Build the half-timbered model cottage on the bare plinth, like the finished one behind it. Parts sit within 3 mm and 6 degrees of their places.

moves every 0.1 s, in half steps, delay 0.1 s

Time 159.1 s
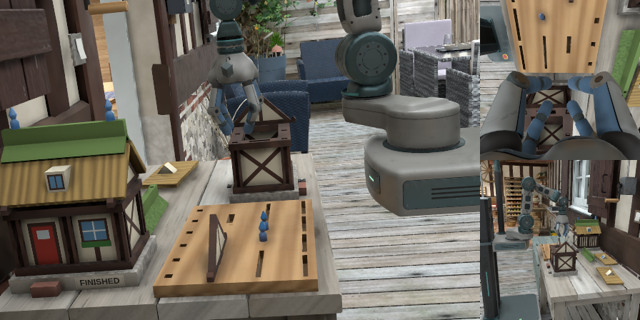C515 R493561551500600502437499578044t500469658i531500658m500531658r469500658e556464555

R475524393
R475522393497502500500
R474522394
R474522394
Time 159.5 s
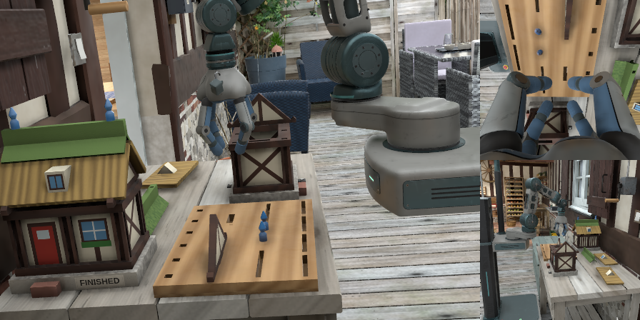C515 R488566530500600501438499578044t500469658i531500658m500531658r469500658e548465549

R475524393e446514451
R475524393e448518447
R476526397
R475532398498500501500
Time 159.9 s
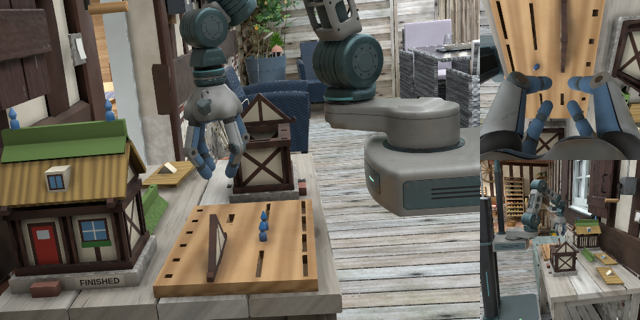C515 R483571504500600501438500578044t500469658i531500658m500531658r469500658e533469534

R479538419
R487538451
R495528481
R499512496
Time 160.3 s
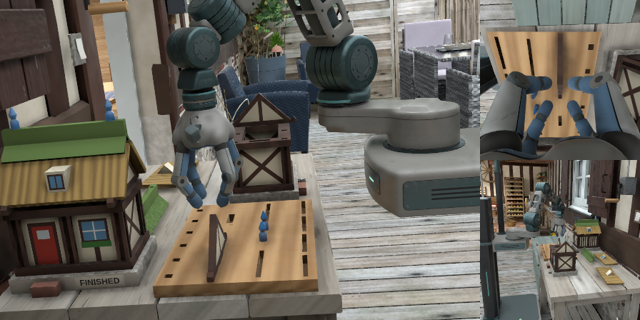C515 R479578490501600501438500578044t500469658i531500658m500531658r469500658e526472525

hold
hold
hold
R501518502
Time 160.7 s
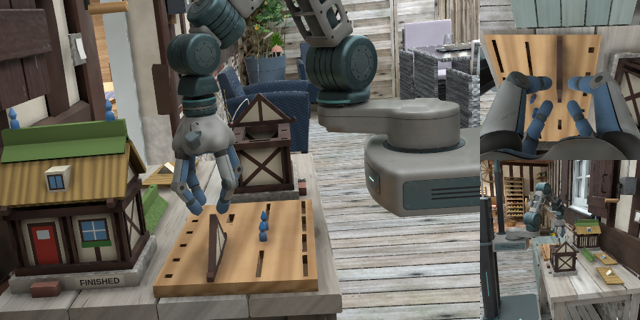C515 R479580489500600500438500578044t500469658i531500658m500531658r469500658e526472524

R501534502500502500500
R500544500
R500548500
R502544499
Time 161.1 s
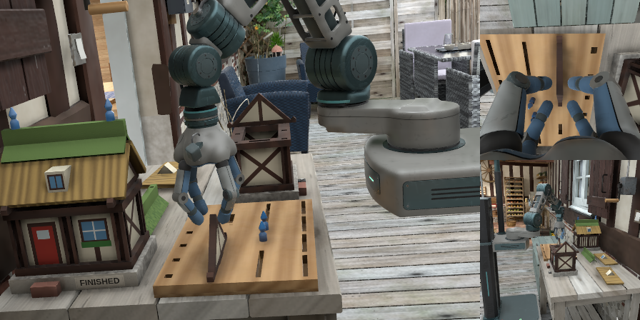C515 R479586489500600500439500579044t500469658i531500658m500531658r469500658e523474522

R502534499
R500520500
R500506503498500501500
hold
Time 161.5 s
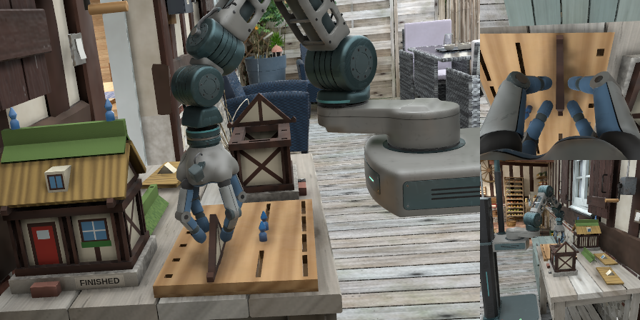C515 R479594489500600500439500579044t500469658i531500658m500531658r469500658e520477520

Rt500507500i493500500m500493500r507500500
Rt500513500i487500500m500487500r513500500
Rt500513500i487500500
R500500500i488500500m500488500r512500500
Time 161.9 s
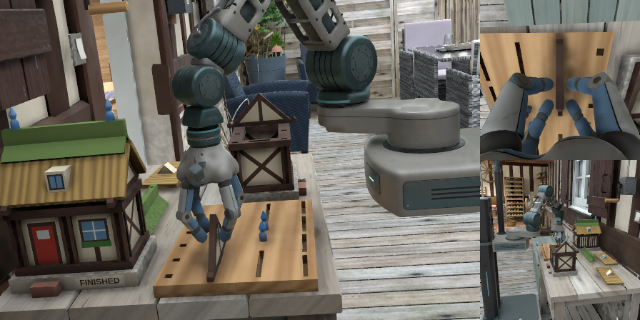C515 R479593489500600500439500579033t500474658i526500658m500527658r473500658e520477520

Rt500504498i493500497m500493497r506500497
Rt500509494i487500492m500487492r513500492
Rt500514491i479500486m500480487r520500487
Rm500480488r520500488
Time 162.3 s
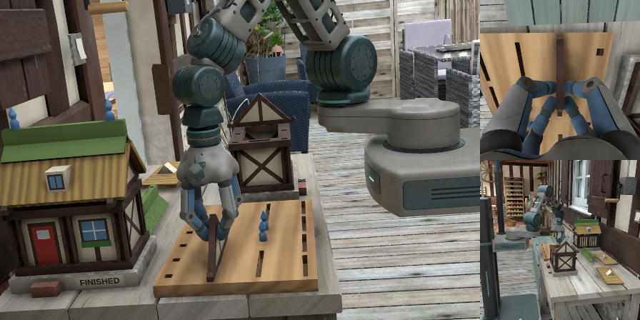C515 R479594489500600500439500579018t500482657i519500657m500519657r481500657e520477520

R500496500i480500489
R500484500t500512494
R500472500
R500466500
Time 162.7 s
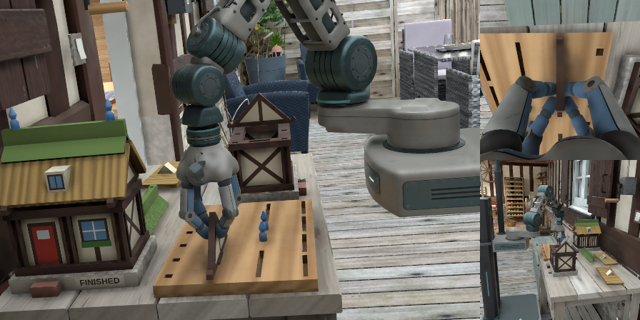C515 R479591489500600500439500579017t500482656i518500656m500518656r482500656e521475521

R500466500
R500478500
hold
hold
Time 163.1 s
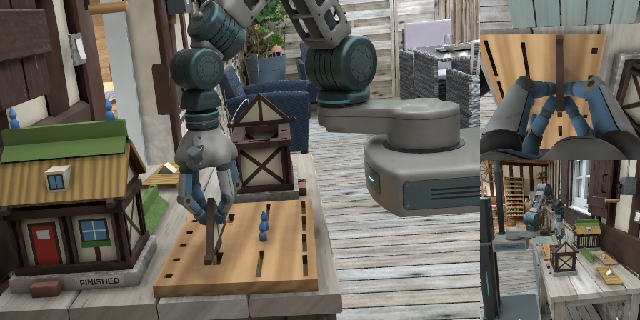C515 R479586490500600500439500579017t500482656i518500656m500518656r482500656e523474522

hold
R506494516500508500500
R511486532500516500500
R518476556500526500500
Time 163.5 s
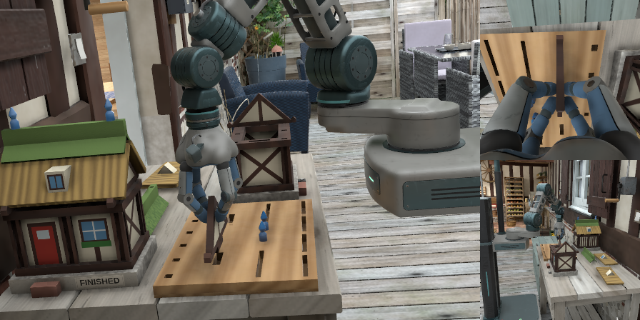C515 R480585493500600500443500582017t500482656i518500656m500518656r482500656e525472525

R522470570500534500500
R524466579502538499500
R524466579502538499500
R523468577502538499500
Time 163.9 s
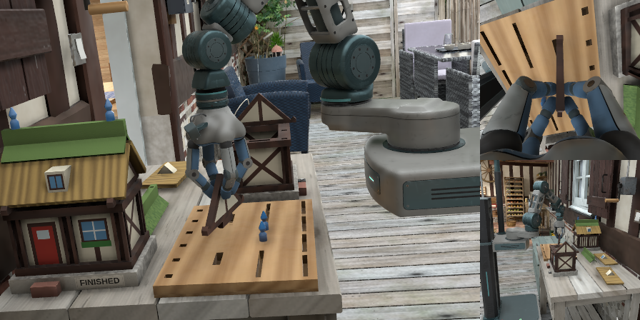C515 R485578509500600500467500594017t500482656i518500656m500518656r482500656e535468536

R525468576500538500500
R525468576500538500500
R524466579502538499500
R524466579502538499500
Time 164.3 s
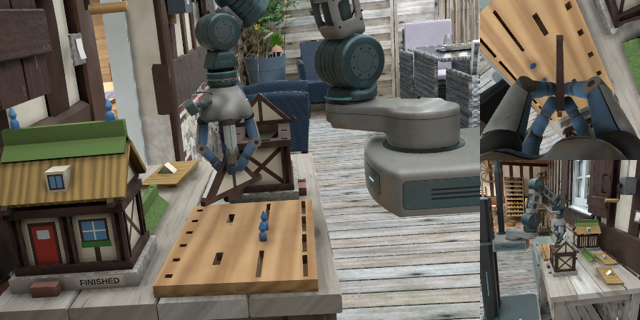C515 R489572523499600500491500600017t500482656i518500656m500518656r482500656e543466544

R523468577502538499500
R525468576503540500500e551496536
R525468576503540500500
R526466578500538500500i480499489r518499490
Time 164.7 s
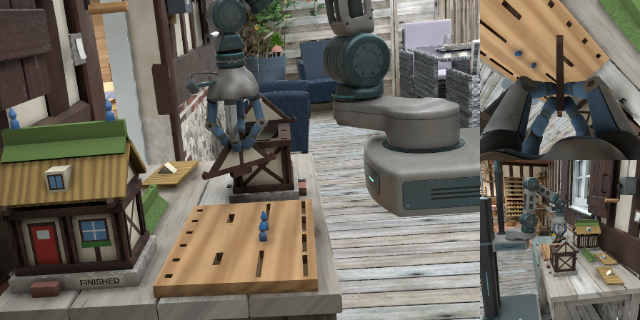C515 R495564542499600501524499597017t500482656i518500656m500518656r482500656e557464554

R523466577500538500500
R523468577500538500500
R523468577502538499500i480499489r518499490
R523468577502538499500i480499489r518499490
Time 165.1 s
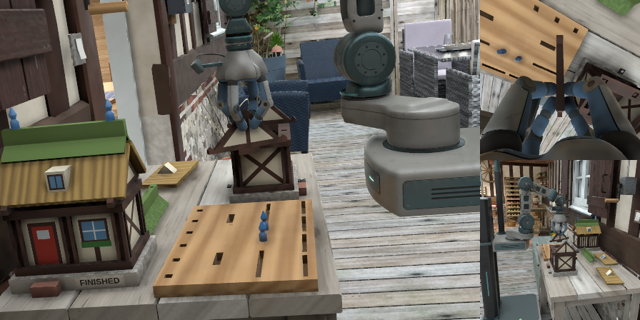C515 R500557559500600501551499586017t500482656i518500656m500518656r482500656e567464557

R522468576501538502500i480499489r518499490
R523474574501536502500i480499489r518499490
R522486570502534499500i480499489r518499490
R516504550502524499500i480499489r518499490
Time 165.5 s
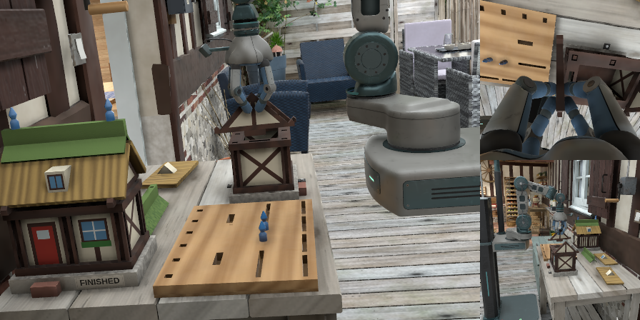C515 R504552573499600501570500572017t500482656i518500656m500518656r482500656e572464558

R508516528502514499500i480499489r518499490
R503514510i480498489r518498490
Ri480498489r518498490
R499500498501500502500t500511495i480498489r518498490
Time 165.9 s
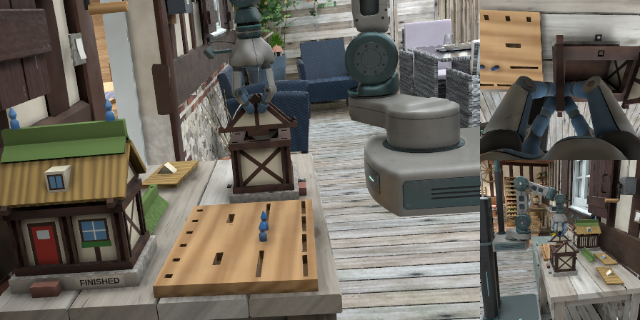C515 R506554579500600502576499565017t500482656i518500656m500518656r482500656e571464559

Ri480498489r518498490
Ri480498489r518498490
R500500500i480498489r518498490
R502508499i480498489r518498490
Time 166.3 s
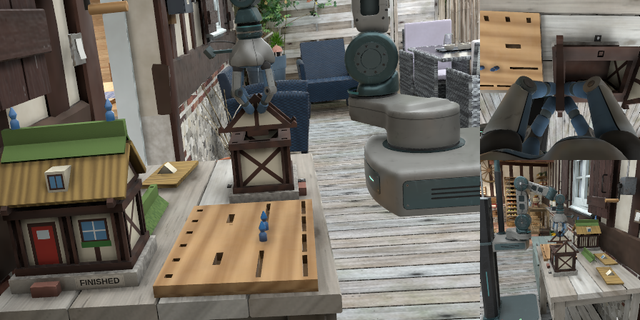C515 R506554579500600502576499565017t500482656i518500656m500518656r482500656e571464559

R503518497i480498489r518498490
R503522497i480498489r518498490
R502522499498500501500i480498489r518498490
R500520500i480498488r518498490
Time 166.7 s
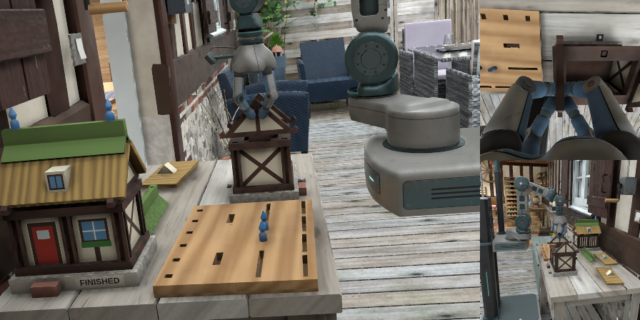C515 R506558578500600502576499565017t500482656i518500656m500518656r482500656e571464559

R500518500i480498488r518498490
R500510500i480498488r518498490
Ri480498489r518498490
Ri480498489r518498490
R500502500i480498489r518498490
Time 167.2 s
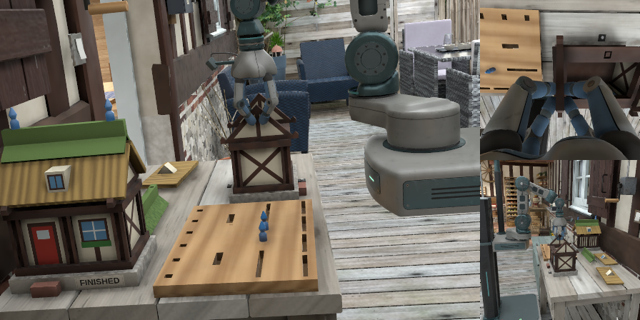C515 R506561578499600501576500565017t500482656i518500656m500518656r482500656e569464560

Rt500509496i485498492m500486492r514498493
Rt500503499i495499498m500495498r505499498
Rt500499500i501500500m500501500r499500500
Rt500497500i503500500m500503500r497500500
Rt500495500i505500500m500505500r495500500
Rt500491500i509500500m500508500r491500500
Rt500491501i509500501m500509501r490500501
Rt500495501i506500501m500506501r494500501
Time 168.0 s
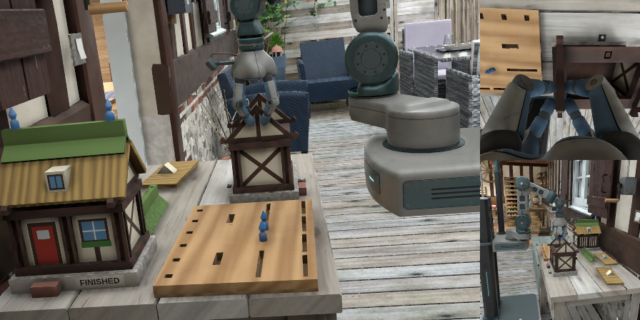C515 R506561578499600501576500565031t500475657i525500657m500525657r475500656e569464560

R500496500i502500501m500502501r498500501
R500482500
R500462500e515500503
R497442500500498500500
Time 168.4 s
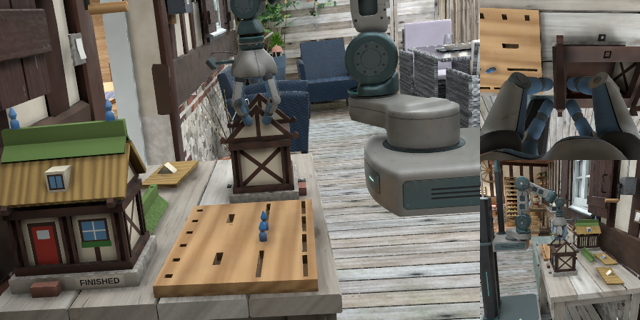C515 R506560578499600501576500565038t500471657i529500658m500528658r471500657e570464560

R496436501500496500500t500494500i506500500m500506500r494500500
R478456502500484500500t500492500i508500500m500508500r492500500
R461482504500472500500
R450506503500466500500
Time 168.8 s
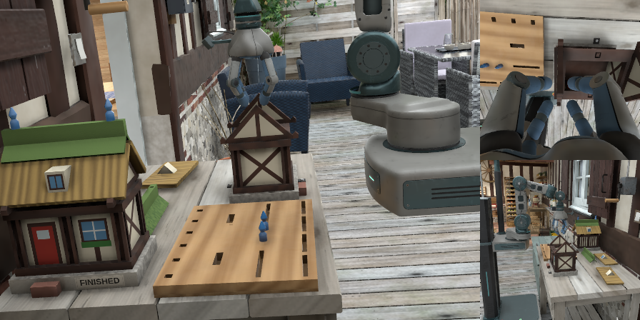C515 R503548579498600502571500571049t500466657i534500658m500533658r466500658e570464560

R447518502501462502500
R446524504501462504500
R446526504501462504500
R447526505503462503500
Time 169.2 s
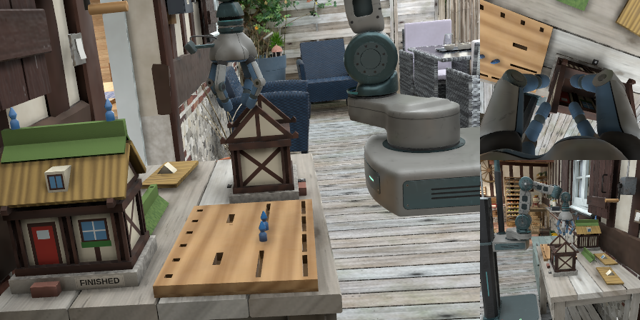C515 R493551579497600501552500586054t500463657i536500658m500536658r464500658e562464561

R447526505503460503500
R446526504503460503500
R447526502503462503500
R446526504502462506500
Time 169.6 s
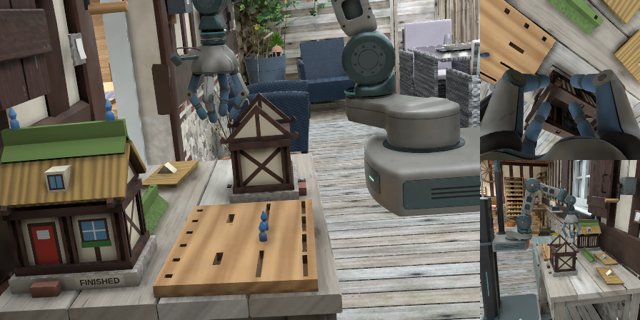C515 R480557580495600502521500598054t500463657i537500658m500536658r463500658e548467563

R446524504502462506500
R447524505503462503500
R447526502504462502500
R447526502504462505500
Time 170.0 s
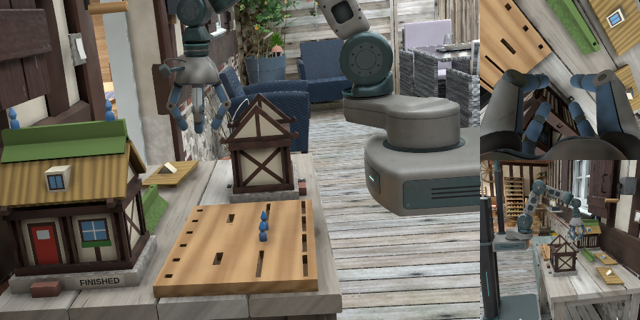C515 R470562581493600501496499600054t500463657i537500658m500536658r463500658e540470564

R447526505504462505500
R447526505505462503500e458530509
R446526504505462503500
R447524502504462505500
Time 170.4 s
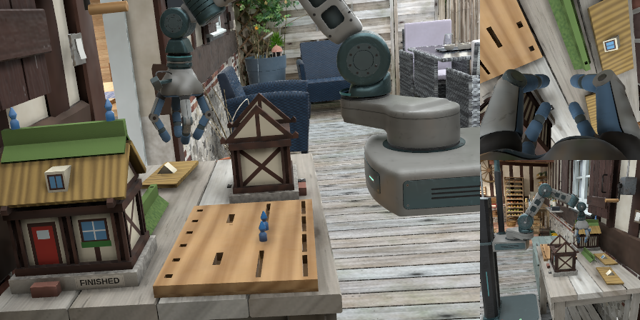C515 R458568582490600502468495594054t500463657i537500658m500536658r463500658e530475566

R446524504504462505500
R446526504505462503500
R446526504505462503500
R449526504505462503500
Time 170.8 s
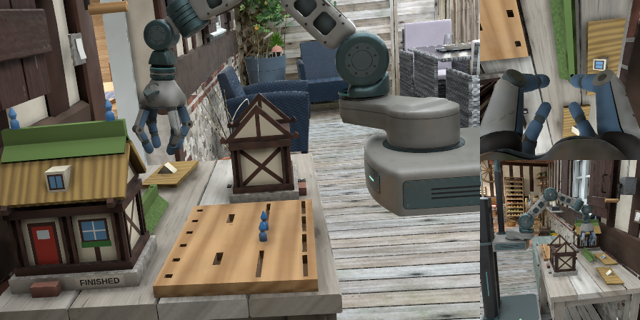C515 R445574582488599502439491579054t500463657i537500658m500536658r463500658e518484567

R449526504505462503500
R446526504505462503500
R446526504505462503500
R446526504508462504500
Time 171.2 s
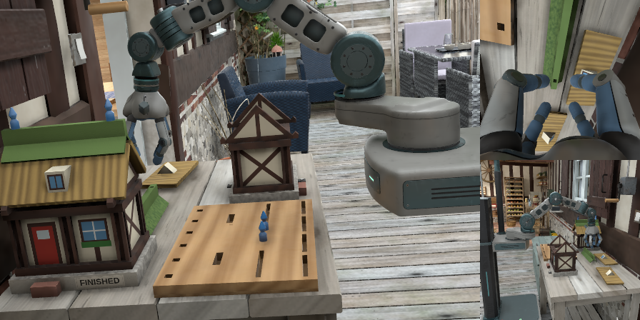C515 R434580583485599501420487558054t500463657i537500658m500536658r463500658e508492567

R447524505508462504500
R446526504505462503500
R446528504505464503500
R443534504508464504500
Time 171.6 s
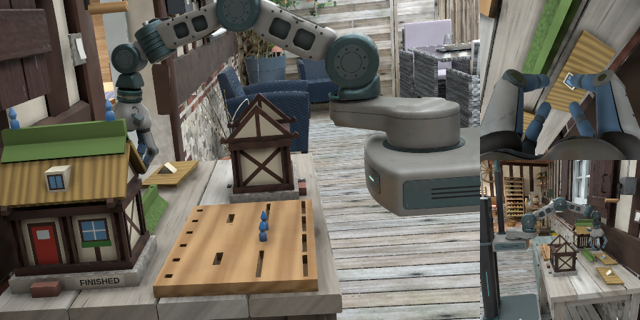C515 R422585584483599501407484532054t500463657i537500658m500536658r463500658e499503566

R444538502508464504500
R454540502505474503500
R469534503503486503500
R483520501503494503500
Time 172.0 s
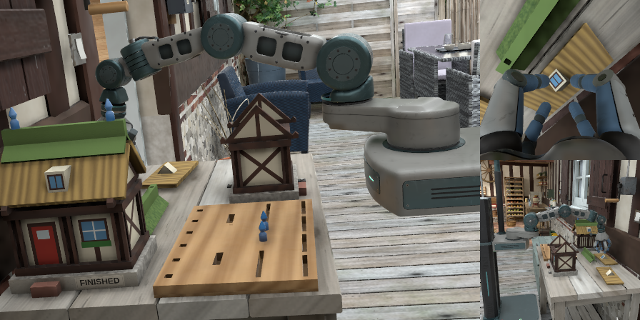C515 R412592584482598501402482511054t500463657i537500658m500536658r463500658e492513565

hold
hold
hold
R498508501
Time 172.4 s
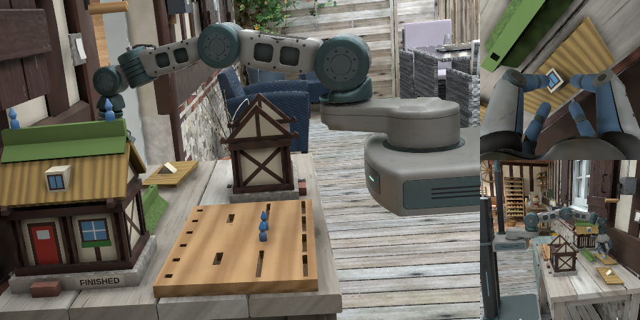C515 R410595584481598502402480508054t500463657i537500658m500536658r463500658e491516564

R500518503
R500528503499502498500
R501532504
R500528503
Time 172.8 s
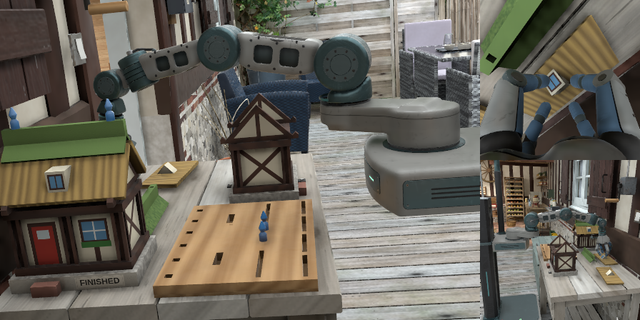C515 R410599585481598501402481509054t500463657i537500658m500536658r463500658e490520565

R500522500
R500512500
hold
hold
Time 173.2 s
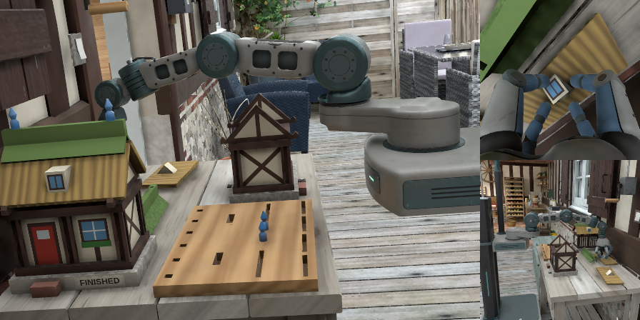C515 R410603585481598501402481509054t500463657i537500658m500536658r463500658e489522565

Rt500506500i493500500m500494500r506500500
Rt500512500i487500500m500487500r512500500
Rt500512500i487500500r512500500
Rt500509500r509500500
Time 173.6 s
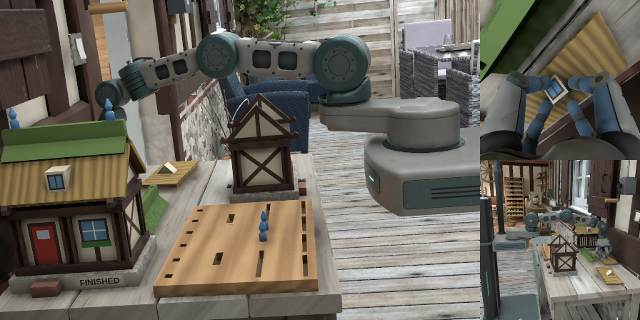C515 R410603585481598502402481509035t500473658i527500658m500527658r472500658e489521565

Rt500504498i493500497m500494497r507500497
Ri492500495m500495496r507500496
R500498500t500507497i486500494m500490496r512500495
R500486500m500491497r513500495
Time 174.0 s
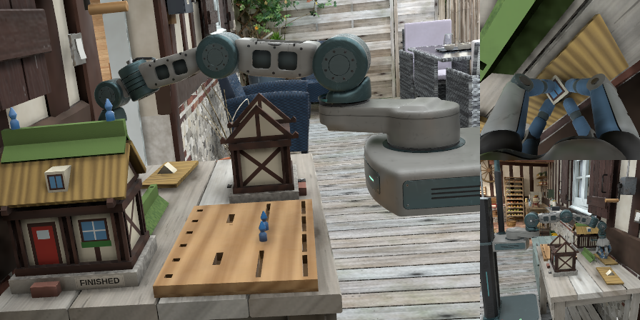C515 R410603585481598501402481509026t500476656i525500657m500521655r474500657e489522565

R500472500t500507499i485500495m500492498r514500495
R500466500t500504499i483500493m500494498r517500493e507486502
R500466500t500504498i482500492m500494497r518500492e507488502
R500478500t500504498i480500491m500493497r519500491
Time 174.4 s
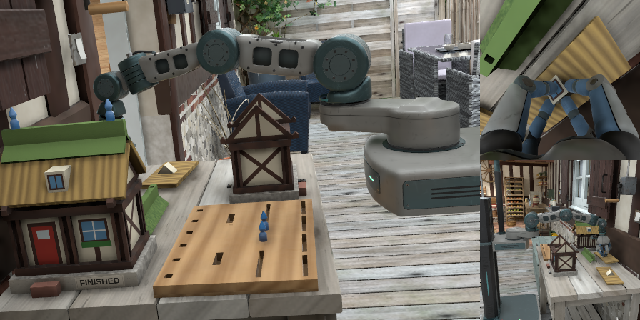C515 R410597585481598502402481509015t500481656i524500658m500515654r475500658e490519565

Rt500505498i479500490m500492496r521500491
Ri478501489m500491495r522501489
Rt500505498i477501488m500490495r523501489
R503496500i475501487m500489494r524501487
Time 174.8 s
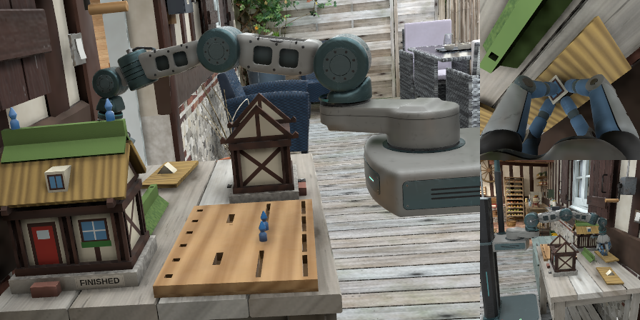C515 R410596585481598502402481509014t500482655i524500658m500514654r475500658e490518565

R513486503501500504500t500506497i474501486m500488493r526501486
R527472504501500507500t500507497i473501486m500487493r527501486
R552450506502500512500i473501485r527501486
R570434506502500514500i473501485r526501486
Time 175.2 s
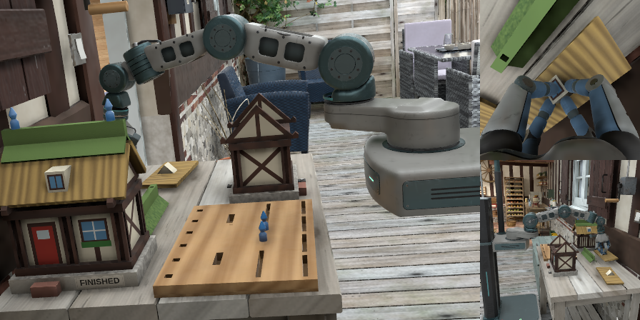C515 R415591586476597503403476509013t500482655i524500658m500514653r475500658e498507567

R582426507501500517500t500506497i474501486r525501487
R585426507501498517500i474501486r525501487
R585428507500498516500t500505498i474501486r526501487
R585430507500500516500i473501485r526501486e610434510
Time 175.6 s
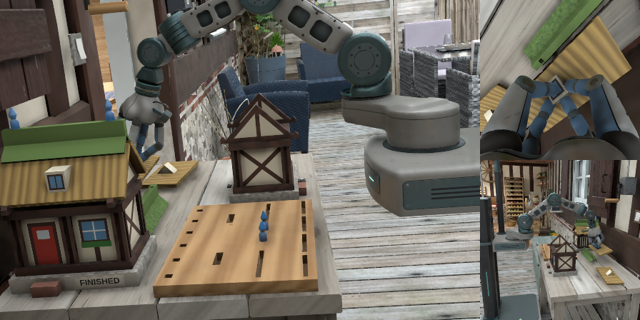C515 R433575588463593504407463508013t500483655i524500658m500514653r475500658e521486570

R585432507500500516500i473502485r526502486e612442506
R586432506500498516500i473502485r526502486e611446501
R587432508500498513500i474502486r526502486e611452498
R587434508500500513500i474502486r526502486
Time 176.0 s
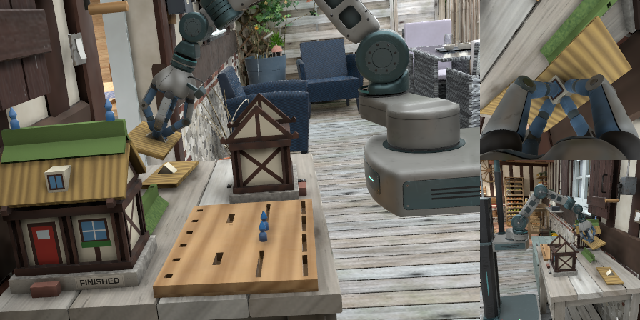C515 R451560590452588504412452507013t500483655i524500658m500514653r475500658e546474571

R590438511500500513500i473502485r526502486
R590440511500500513500i473502485r526502486
R591442509502500512500t500504498i473502485r526502485
R594446510501498510500i473502485r526502485
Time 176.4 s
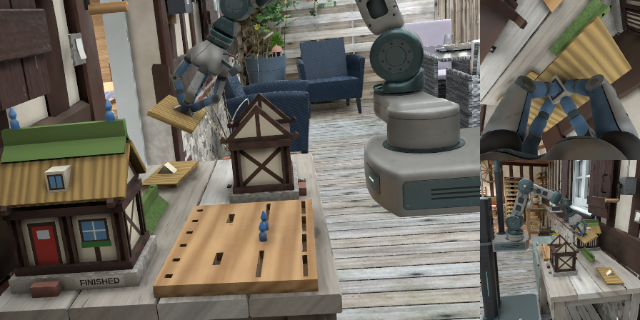C515 R470547592443582506418443507013t500482655i524500658m500514653r475500658e571466568

R596450511501498510500i473502485r527502485
R596454511499500508500t500504499i473502485m499487493r526502486
R600458510501500507500i473502485m499487493r526502486
R601462512500498506500i473503485m499487493r526503486
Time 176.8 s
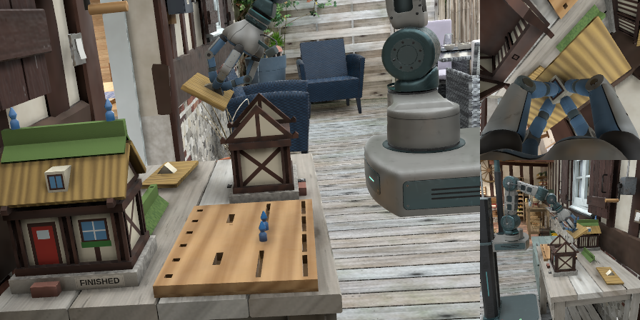C515 R491537594438578506422437507012t500482655i524500658m500514653r475500658e594464562

R602470513498498504500i473503485m499487493r526503486
R604478512500500503500t500503499i474503486m499488493r525503486
R605490513i474503486m499488494r525503487
R605504513i475503486m499489494r525503487e550500460
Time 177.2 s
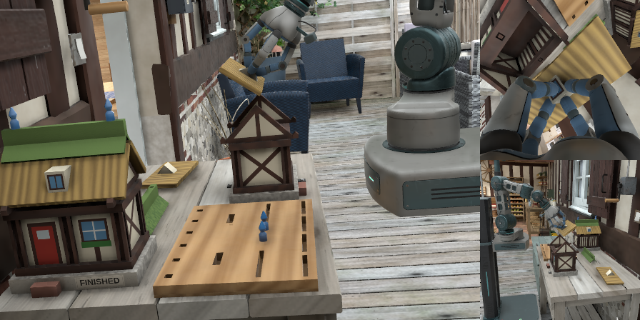C515 R510532596435576506424435506012t500482655i524500658m500514653r475500658e607464554

R591528515i475503486m499489494r525503487
R573552512500498500500i475503486m499489494r524503487
R543570511t500502499i475503486m499489494r524503487
R522578508i475503486m499489494r524503487
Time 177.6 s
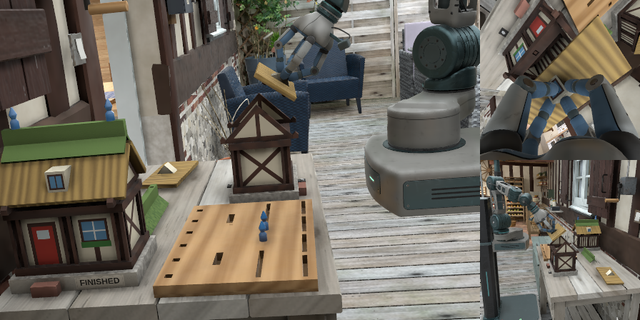C515 R529542599435576506425435506012t500482655i524500658m500514653r475500658e614464549

R505568503i475503486m499489494r524503487
R498548501i474503485m499489494r525503486
R498524501t500503499i472503484m499488493r527503485
Ri472503484m499488493r527503484
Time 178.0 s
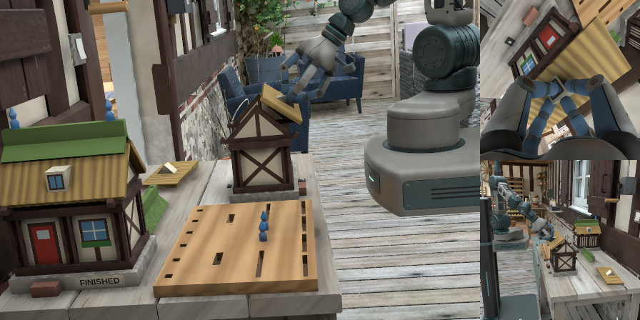C515 R529553600435576505424435506012t500482655i524500658m500514653r475500658e611464553

Ri473503485m499488493r527503485
Ri473503485m499488493r527503485
Ri473504485m499488493r527504485
Ri473504484m499488493r527504485
R497502500498500507500i473504484m499488493r527504485
R494510500494496515500i473504484m499488493r527504485
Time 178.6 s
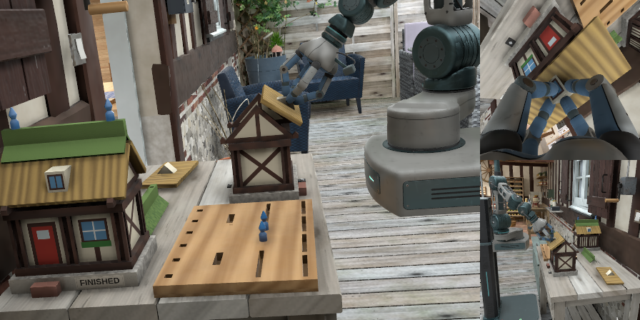C515 R529553600435576505425435506012t500482655i524500658m500514653r475500658e610464554

R493516501495496519500i473504484m499488493r527504485
R494518502497498518500i473504484m499488493r527504485
R496514501499500514500i473504484m499488493r527504484
R497510503501500510500i472504484m499488493r527504484
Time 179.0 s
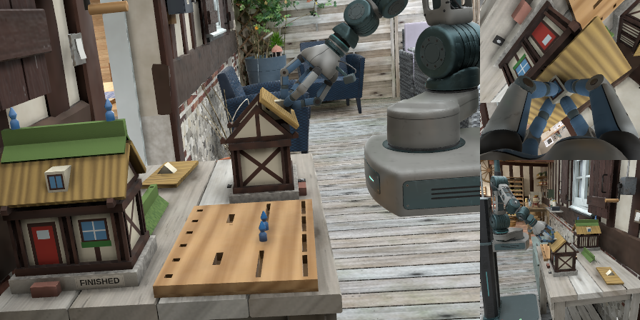C515 R528556600427568502432427507012t500482655i524500658m500514653r475500658e608465560

R498506504i472504484m499488493r527504484
R500506503501502502500i472504484m499488493r527504484
R498504501503504500500i472504484m499488493r527504484
R497506497506504500500i472504484m499488493r527504484
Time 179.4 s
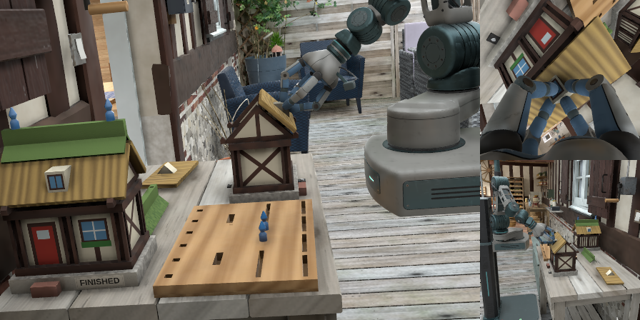C515 R527558601424564503436424507012t500482655i524500658m500514653r475500658e607465563

R499504496i472504484m499488493r527504484
R500502497503502500500i472504484m499488493r527504484
Ri472504484m499488493r527504484
Ri472504484m499488493r527504484
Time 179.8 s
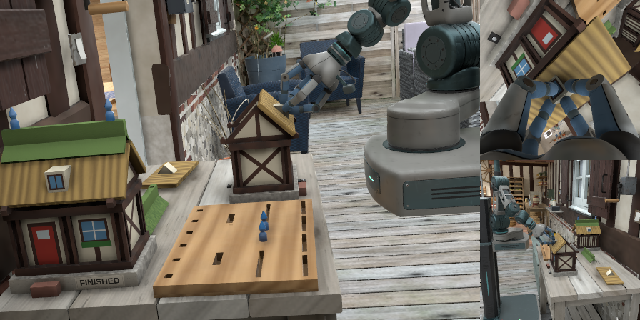C515 R527559600424564507436423506012t500482655i524500658m500514653r475500658e607465562

Ri472504484m499488493r528504484
Rt500501500i485502493m499494497r515502493
Rt500501500i499500500m500500501r499500500
Rt500498500i502500500m500502500r498500500
Rt500495500i504500500m500505500r496500500
Rt500487501i510500499m500514501r490500499
